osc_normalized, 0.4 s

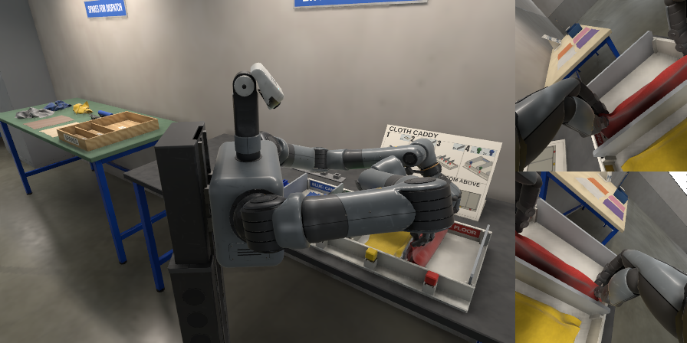R 530 17 115, 0 0 -100, 72 -69 0, 0, tips 17 43 122, 24 55 125, 6 51 125, -13 48 121. L 665 149 108, 0 0 -100, -71 70 0, 0, tips 17 -39 122, 24 -53 125, 6 -52 123, -13 -48 121. Base. Camera 78 -785 728, -1 90 -43, 100 -1 -4

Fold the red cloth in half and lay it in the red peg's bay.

[0.050, -0.038, -0.074, -0.001, 0.015, 0.000, 1.00, 0.000, 0.000, 0.000, 0.000, 0.000, 0.000, 0.000, 0.000, 0.000, 0.000, 0.000, 0.000, 0.048, -0.041, -0.068, -0.001, -0.013, 0.000, 1.00, 0.000, 0.000, 0.000, 0.000, 0.000, 0.000, 0.000, 0.000, 0.000, 0.000, 0.000, 0.000, 0.000, 0.000, 0.000]
